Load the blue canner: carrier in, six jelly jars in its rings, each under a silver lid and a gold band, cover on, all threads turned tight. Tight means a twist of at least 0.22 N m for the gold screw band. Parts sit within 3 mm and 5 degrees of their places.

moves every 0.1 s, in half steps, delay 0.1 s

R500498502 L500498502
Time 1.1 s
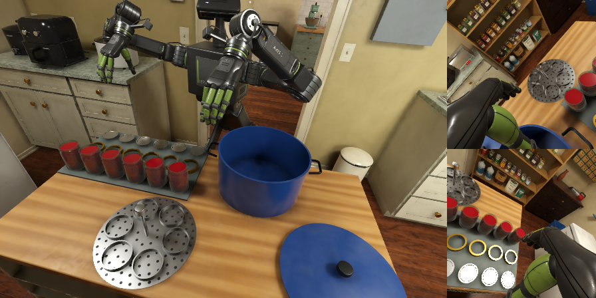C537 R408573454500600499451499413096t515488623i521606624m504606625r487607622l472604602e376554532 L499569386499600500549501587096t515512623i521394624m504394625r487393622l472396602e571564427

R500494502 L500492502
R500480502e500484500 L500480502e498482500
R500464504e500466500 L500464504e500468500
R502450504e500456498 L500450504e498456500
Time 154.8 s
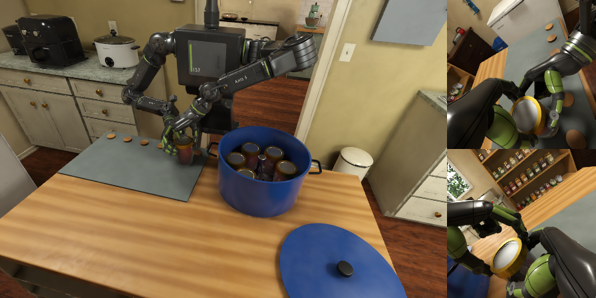C537 R467630421575531441438500422062t515510624i523586626m506586625r490543556l478542551e389622517 L468621422500600499598500518064t516493624i524413625m506415625r490457556l478458551e560538423

R500498498498482500500t502533494 L500506504502550498500t502463493m500517497e517578489
R502498496500480500500 L502506506502560498500e521612489
R502498496500476500500 L502506506504568498500e501614492
R500498496500474500500t502532494i500486499m500483497 L502506504504576498500
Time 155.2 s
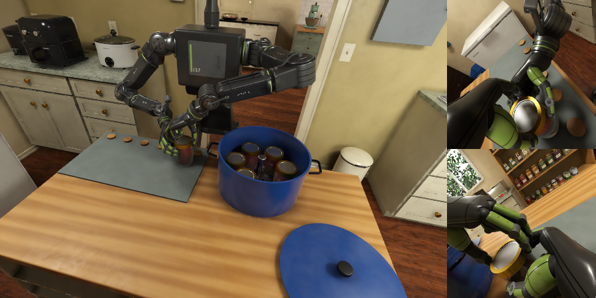C537 R467630421583531453450500413062t515510624i523586626m506586625r490543556l478542551e383617514 L468621421499600499597501474064t516493624i524414625m506415625r490457556l478458551e563551422

R500498496500470500500 L502506506502588498500
R498498494500466500500 L500506506500596498500
R498498494500466500500 L500504504502598498500e411516490
R498498494500466500500t502531495i499487499m500484497 L500504504502600498500t502464493i498518498m500516497
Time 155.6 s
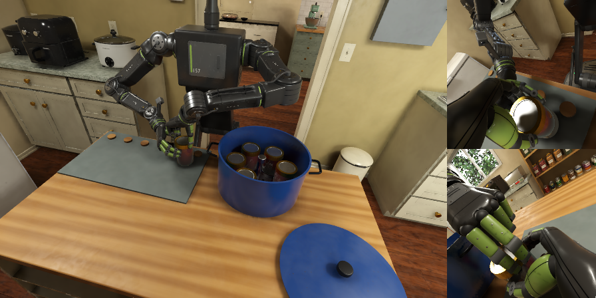C537 R467630421591531473471500404062t515509624i524586625m506586625r490543556l478542551e375609508 L468621421499600500562501422064t516493624i524413625m506415625r490457556l478458551e555564420

R500498494500466500500t502530495i499488499 L502504504500600498500
R500498494498466500500 L502502504500598498500e402490505
R500498496498466500500 L502502502500598498500
R500498496500466500500 L502502502500598498500t501466494i498517499e411482514
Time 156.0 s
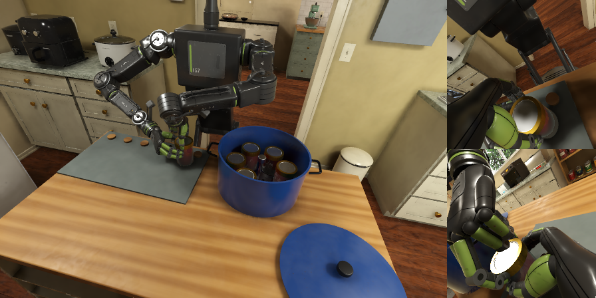C537 R467630420595530496496500400062t515509624i523586625m506586625r490543556l478542551e370599499 L468621421500600501495501400064t516493624i524413625m506415625r490457556l478458551e535564419

R502498496500466500500 L504502502500598498500t501467495m501516498
R502498496500470502500 L504500502498588498500t501468495m501515498
R502498498500476502500 L504500502500568500500
R504498502500484502500 L504500502500544500500i499517499
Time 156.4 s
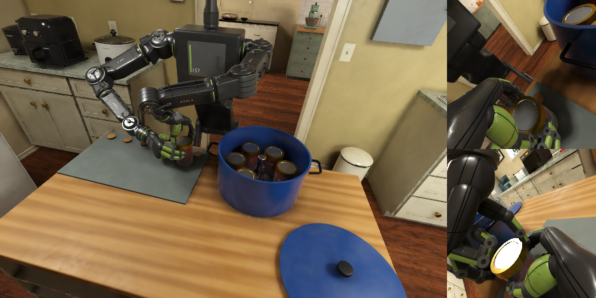C537 R466630419594531517518500402062t516510624i523586625m506586625r490543556l478542551e369591488 L468622422500600500435500424064t517493624i523413625m505414625r490457556l478458551e520561422

R504498504500492500500 L506500502498522498500t497467494
Rt500528495
Lt494466494i499519499m502516497
Rt500527496m500485498 L502500500500502500500
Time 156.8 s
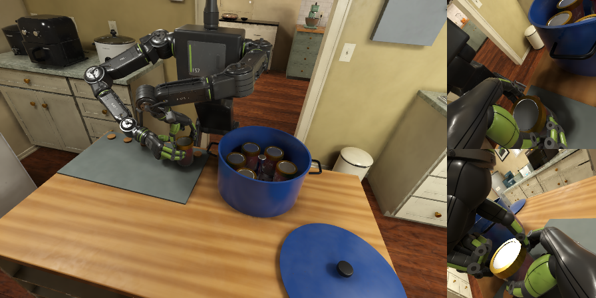C537 R466630419593531520522500402061t516510625i523587625m506586625r490543556l478542551e370589485 L468622422500600500425500434064t520492624i523412625m505415625r490457556l478458551e518561423

Lt493466494
Rt499526496i500488500
Rt499513499i500494500m500492499 Lt492465493
Rt500500499i499500500m500499500
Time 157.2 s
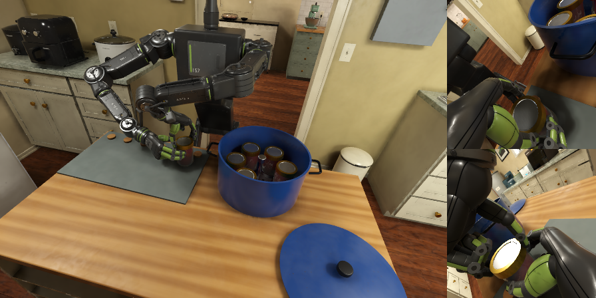C537 R466630419593531520521500402061t516510625i523587625m506586625r490543556l478542551e370589485 L468622422500600501425501433064t519492624i523412625m505415625r490457556l478458551e517561423

R504496506t500498500i500502500m500502500
R506496506t500496500i500504500m500504500
R504496504500500500500t500488500i501510500m500510500r500499502l500499501 L502490502
R500498504500504500500t500482499i500514500m500517500r500497503l501497503 L506470502t503466494m500519497
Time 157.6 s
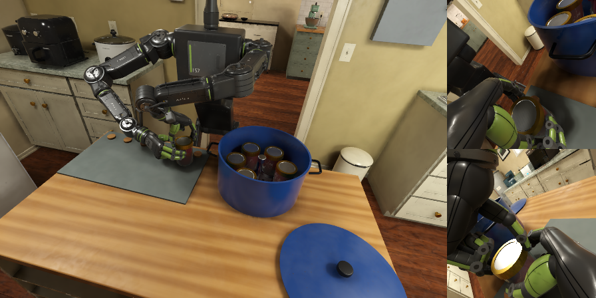C537 R466629420593530521522500403069t516506625i523590625m506589625r490543556l478542551e370589485 L468622421501600501425501434064t509491624i524413625m507413625r490457556l478458551e517561423

R494498506500510502500t500488499i500508500m500510500r500498506l501498505 L514436497498490500500
R491498509500518502500t500496500m500503500r500499504 L526402492498470502500t508468495i498517499m500518497e539444489
R489498511500526500500l500500502 L537378489500446502500t508469496i498516499e561434488
R485500513500534500500t499502500r500500502l500500502 L545372487500424502500e577440489
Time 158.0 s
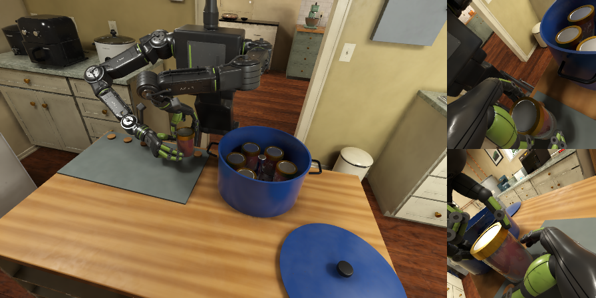C537 R464629420594531512513500401095t516492624i523600625m506601625r490540562l479539556e368590489 L472607420500600500435500424064t511492624i525413626m507413625r490457556l478458551e522555422

R481500515500536500500r500500502 L553376482500410500500e592446494
R477500516500538500500r500500502 L561384476500404500500t504466495i498517499m499517497e604448501
R477496514500538500500r500500502l501500502 L574404463500404500500t504464493i497518498m499518496e615460508
R475494514500536500500r500500502 L591432448500404502500t505463493i497519498e623474516
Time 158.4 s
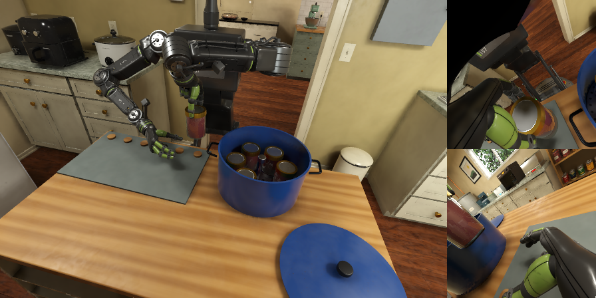C537 R460629422594531486486500401092t515494624i523600625m506601625r490540564l478539558e368598505 L483582415500600500497500400064t513492624i524413626m506414625r490457556l478458551e542542420

R473490514500534500500r500500502 L604462437502404502500t505460492i498521498m500520496e628490526
R469484512500530500500l500500501 L610482431500406500500t505459491i498521498e623500534
R467480512500528500500 L609492429500406500500e613506541
R465478512500526500500 L609496429500406500500t505460491e603506547
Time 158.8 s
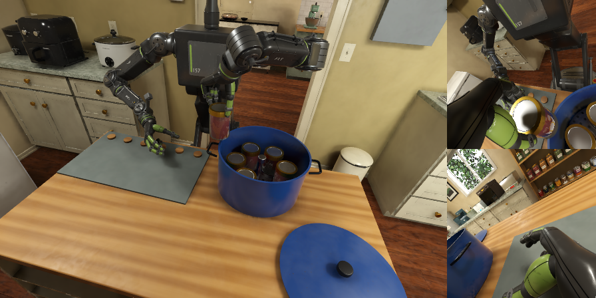C537 R453627424588531464463500407092t515494624i523600625m506601625r490540566l479539559e371604519 L505575400500600500563500422064t514492624i524413625m506414625r490457556l478458551e569539425

R465476510498524498500 L608496431500406500500t504461492i498520498m500519496e592504552
R467474510498522498500e500496528 L608496431500406498500t504462492m500518496e580504553
R469476510500520500500e497492522 L606494431498404498500t503464493i498519498e567504550
R472480508500518500500e499494518 L602494433498404498500t503465494i498518499m500517497e557504548
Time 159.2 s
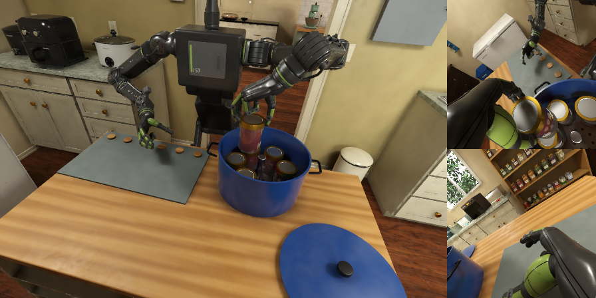C537 R445622425581531449447500415092t515494624i523600625m506601625r490540566l479539560e371604528 L528576385500600501598500482064t515492625i524413625m506414625r490457556l478458551e590540436

R480486507500514500500 L586508442498416500500t503466494e545508539
R486490505500508500500 L563530458498436500500t503467494m500516497e532512528
L536562476500460498500e523520520
R496498502 L511594491500482498500t503466494m500517497e515530509
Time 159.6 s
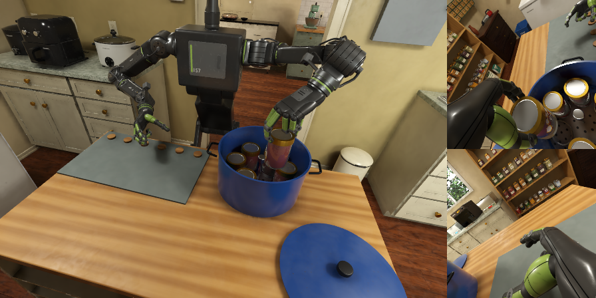C537 R441619426576531443440500420092t515494624i523600625m506601625r490540566l479539560e371603531 L545581373499600500593501538064t515492625i524413626m506414625r490457556l478458551e600543445

L498614500e510536505
L496620504t503465493i498519498e504542496
L498600504e502532498
L500572504
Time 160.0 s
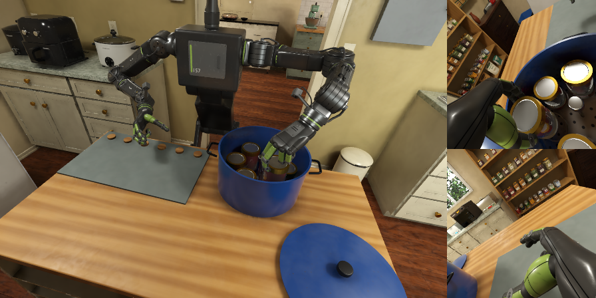C537 R441620426576531443440500420092t515494624i523600625m506601625r490540566l479539560e371602531 L546606372500600501591500541064t516492625i524413626m506414625r490457556l478458551e603550446

L498536504
hold
Lt502466494i498518498
L498494502
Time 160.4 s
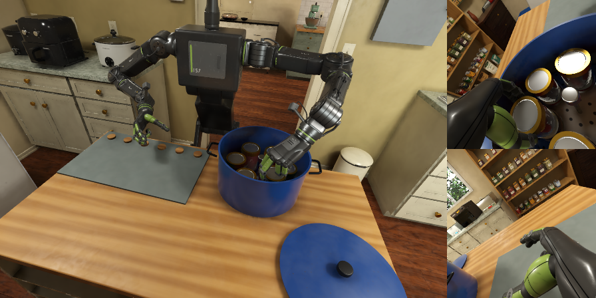C537 R441619426576531443440500420092t515494624i523600625m506601625r490540566l479539560e371603531 L546613372499600500591500541064t516492624i524413625m506414625r490457556l478458551e603554446

Lt502467494m501516497
Lt502468495i499517499
Lm501515497
L500496502t501469495i498516499
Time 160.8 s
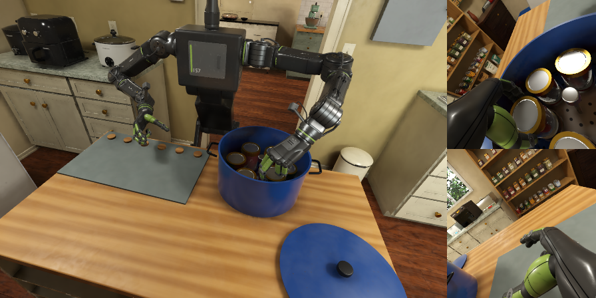C537 R441620426576531443440500420092t515494624i523600625m506601625r490540566l479539560e371603531 L546614372499600500591500541064t516492624i524413625m506414625r490457556l478458551e603554446

L500508502
L500516500
L500518500t502468495i498517499m500516497
L500514500
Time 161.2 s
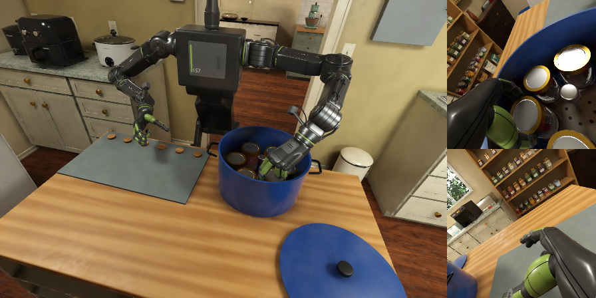C537 R441620426576531443440500420092t515494624i523600625m506601625r490540566l479539560e371603531 L546617372500600501591500541064t515492624i524413625m506414625r490457556l478458551e602555445

L498514502
L498510504
L498508502t502467494
L500506502
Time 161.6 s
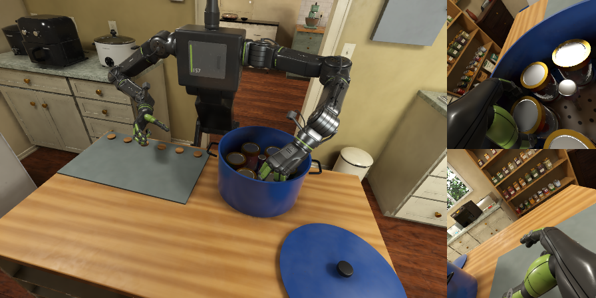C537 R441619426576531443440500420092t515494624i523600625m506601625r490540566l479539560e371603531 L546620372499600500591500541064t515493624i524413625m506414625r490457556l478458551e602556445

hold
hold
hold
L498492502
L498486502
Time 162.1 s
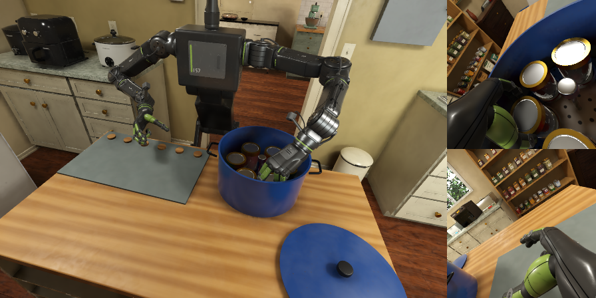C537 R441620426576531443440500420092t515494624i523600625m506601625r490540566l479539560e371603531 L546621372499600500591501541064t515492624i524413625m506414625r490457556l478458551e602557445

L500486504
L502490506
L502498506
L500502504
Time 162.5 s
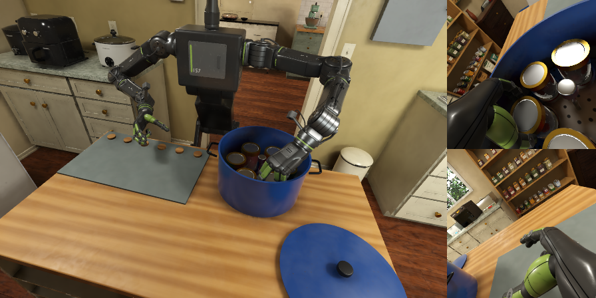C537 R441620426576531443440500420092t515494624i523600625m506601625r490540566l479539560e371603531 L546620372499600500591500541064t515492624i524413625m506414625r490457556l478458551e602556445

L500502502
L500498502
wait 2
L500496502500500498500
L500494502
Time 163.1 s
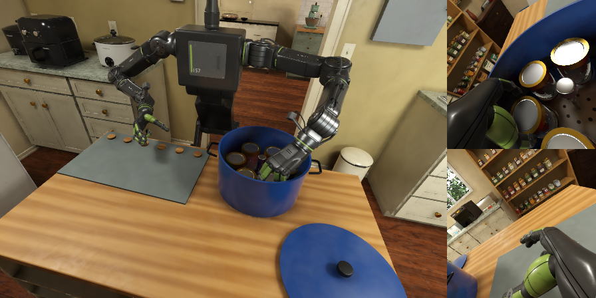C537 R441620426576531443440500420092t515494624i523600625m506601625r490540566l479539560e371603531 L546621372499600500591501541064t515492624i524413625m506414625r490457556l478458551e602557445

L498488502
L498486502
L496488502
L496494502
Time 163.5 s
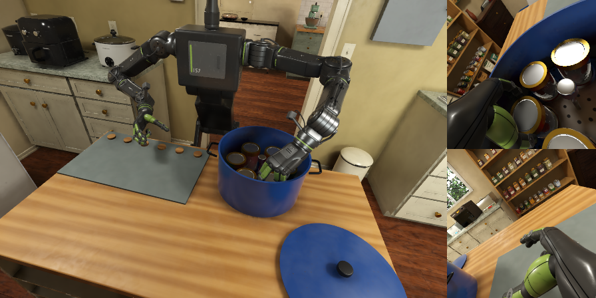C537 R441620426576531443440500420092t515494624i523600625m506601625r490540566l479539560e371603531 L546620372500600500591500541064t515492624i524413625m506414625r490457556l478458551e602557445

L496500502
L498504502
hold
hold
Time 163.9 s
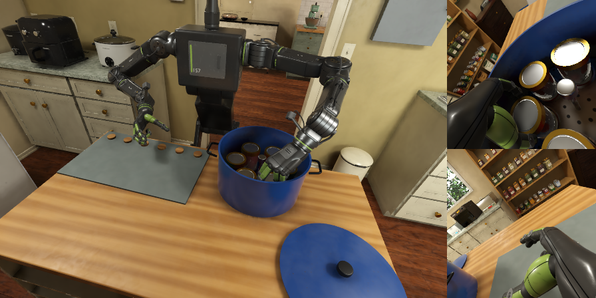C537 R441619426576531443440500420092t515494624i523600625m506601625r490540566l479539560e371603531 L546621372500600500591500541064t515492624i524413625m506414625r490457556l478458551e602557445

hold
L498500502500498500500t501483499i499509500m500508499
L498498502500496500500t501500500i500501500m500501500
Lt500502500i500498500m500498500
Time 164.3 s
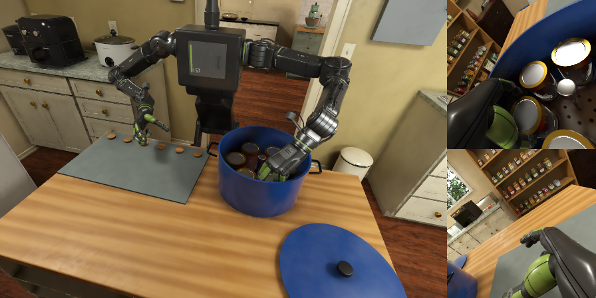C537 R441619426576531443440500420092t515494624i523600625m506601625r490540566l479539560e371603531 L546621372500600500591500542065t515493624i524413625m506414625r490457556l478458551e602557445

L500492502t500503500i500495500m500496500
L500476502t500508500i500491500m500491500r500501502l500501501e500486502
L500452502i500494500m500493500r500504503l500500503e502478504
L498420504t500503500i500499500m500497500r500501505l500501503e505472508
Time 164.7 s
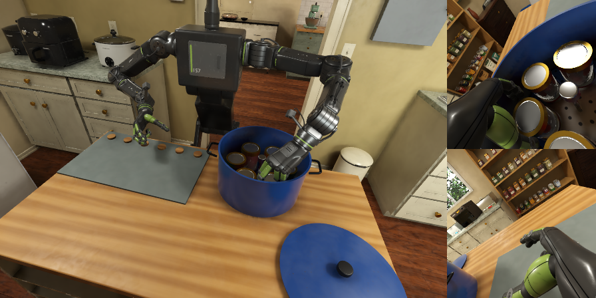C537 R441620426576531443440500420092t515494624i523600625m506601625r490540566l479539560e371603531 L546618372500600500590500543079t515500624i524405626m506407626r490458557l478459552e602556445

L500396502t500498500i500502500r500501504l501502506e503464508
L509398487m500501500r500499505
L518418471l500500503
L524452464r500500503l500500502
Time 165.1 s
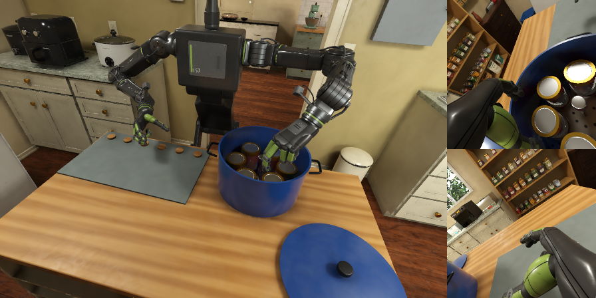C537 R441619426576531443440500420092t515494624i523600625m506601625r490540566l479539560e371603531 L547598370500600500590500543079t516500624i524406625m506406625r490459563l479461558e602549446

L524480464500500500500
L515494479r500500502
Lr500501501
hold
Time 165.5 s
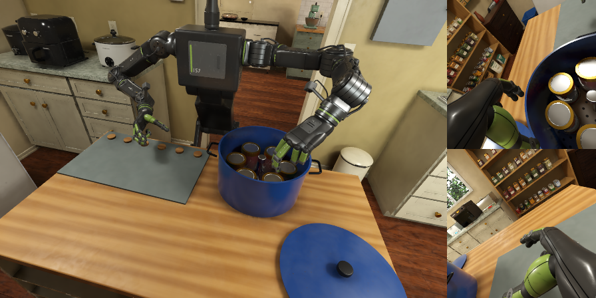C537 R441620425576531443440500420092t515494624i523600625m506601625r490540566l479539560e371603531 L551594364500600500590500543079t516500624i524406625m506406625r490459565l478461559e598548442

hold
B500501499
B500508492
B501521480
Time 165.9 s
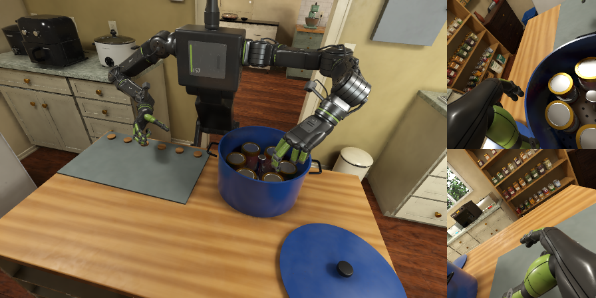C537 R441619426576531443440500420092t515494624i523600625m506601625r490540566l479539560e371603531 L551594364500600500590500543079t516500624i524406625m506406625r490460566l478461559e599548442

R504498502500502500500 B502535467
R512496499 B502545457
B503550453
B503548454
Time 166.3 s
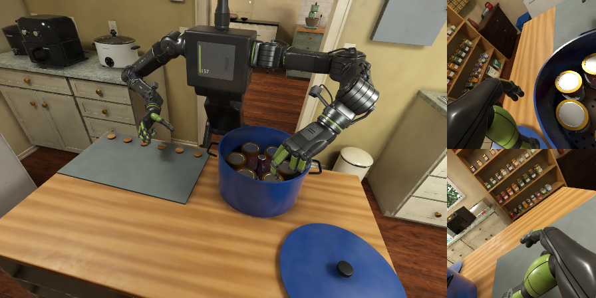C537 R446619428569531434431500428092t515494624i523600625m506601625r490540566l479539560e386603538 L550594355500600500594500533079t516500624i524406625m506406625r490460566l478461559e604548430

B502541461
B501529472
B501514486
hold
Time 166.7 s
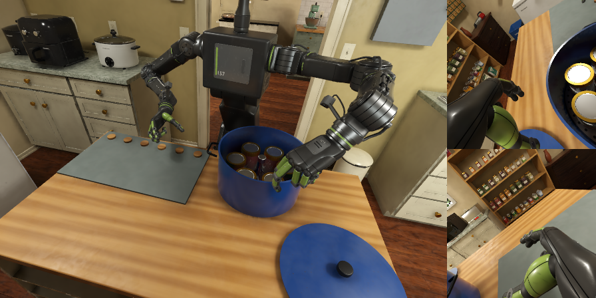C537 R454619428561531428424500435092t515494624i523600625m506601625r490540566l479539560e406603547 L549595345500600500597500523079t516500624i524406625m506406625r490460566l478461559e610548412

hold
hold
hold
hold
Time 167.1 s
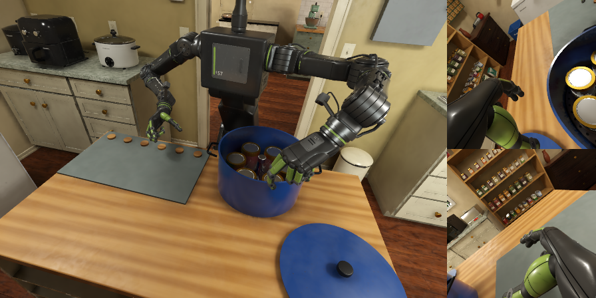C537 R452620429562531427424500435092t515494624i523600625m506601625r490540566l479539560e407603547 L546594346500600500597500523079t516500624i524406625m506406625r490460566l478461559e610548412

hold
hold
hold
L513496491500482500500t499498500i500502500m500502500
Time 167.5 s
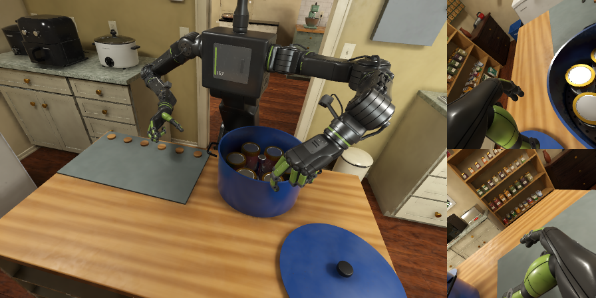C537 R453619429562531428424500435092t515494624i523600625m506601625r490540566l479539560e407603547 L548594345500600500597500523079t516500624i524406625m506406625r490460566l478461559e610548412

L532498476500462500500t500495501
L561502454500440500500t500481500i499509500m500509499r500499498l501500499
L580508437498424500500t500495500i500503500m500503500r500499500l501500500
L588522430498416498500t500483498i499510500m500509499r500500499l500500499e513492511
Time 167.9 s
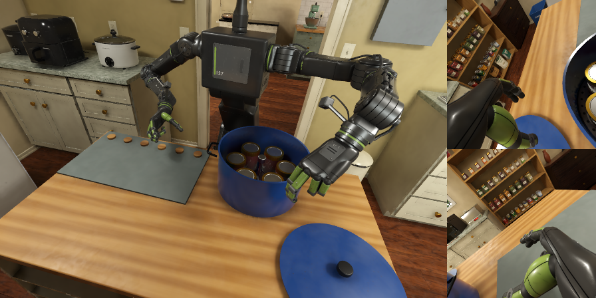C537 R453619429562531428424500435092t515494624i523600625m506601625r490540566l479539560e407603547 L557595337500600501584500554061t515489625i523412625m506412625r490460565l479461559e613548414

L584540434498414498500t500508499i500498500m500498500r500500501l500500501
L574562441498414498500
L567578447498414498500
L557588452498414498500
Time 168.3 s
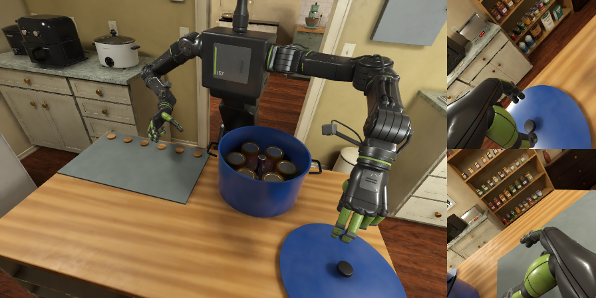C537 R453619429562531428424500435092t515494624i523600625m506601625r490540566l479539560e407603547 L574606324500600501536499593066t515493624i523412626m506412625r490460566l479461559e615548415

L551594456498418498500
L540598467498432498500
L527596480498450498500
L513576491498474498500
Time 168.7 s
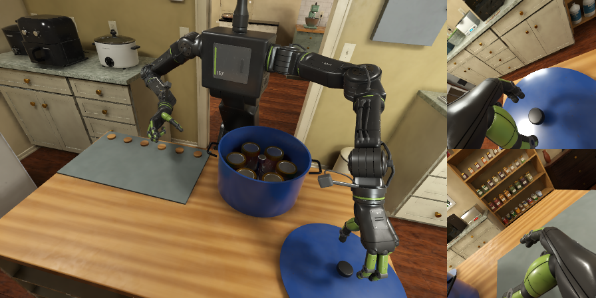C537 R453619429562531428424500435092t515494624i523600625m506601625r490540566l479539560e407603547 L583624315500600501487499599069t515495624i523411625m506411625r490460566l479461560e606553408

L504550500
L500522504
L498506504
L498498502
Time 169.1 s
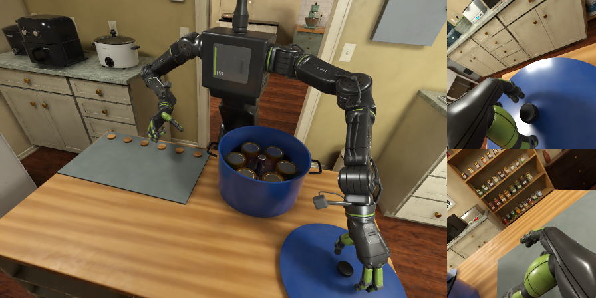C537 R453619429562531428424500435092t515494624i523600625m506601625r490540566l479539560e407603547 L585636314500600500476500597069t515495624i523411625m506411625r490460566l479461560e601559406

hold
hold
hold
L490500499t500486500i500511500m500512500
L482500497
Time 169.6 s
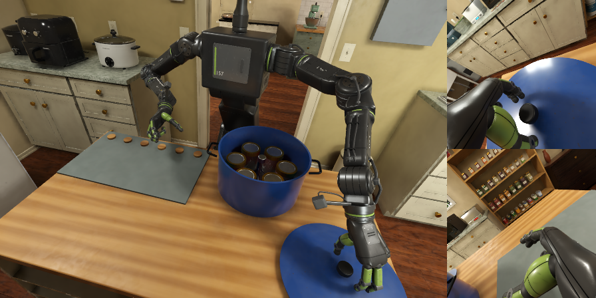C537 R453619429562531428424500435092t515494624i523600625m506601625r490540566l479539560e407603547 L585637314500600500476500597069t515495624i523411625m506411625r490460566l479461560e601559406

L484500497t500487500i500511500m500512500
Lt500490500i500512500m500512500
Lt500491500i500512500m500512500
Lt500491500i500513500m500512500
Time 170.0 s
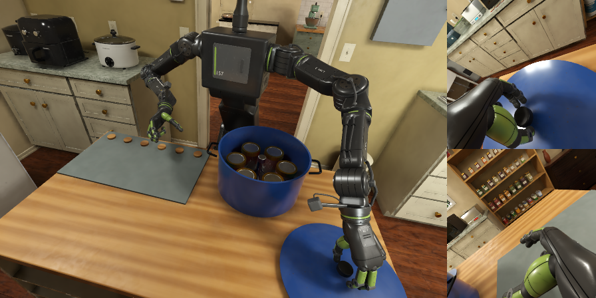C537 R453619429562531428424500435092t515494624i523600625m506601625r490540566l479539560e407603547 L582637313500600500476500597039t515480624i523425626m506426625r490460566l479461560e599560405

Lt500501500i500507500m500506500
Lt500491498i500503499m500504498r500500499l500500499
Lt501479494i499506497m500508496r500500497l500500497
Lt502470491i498509496m499510495l501500497
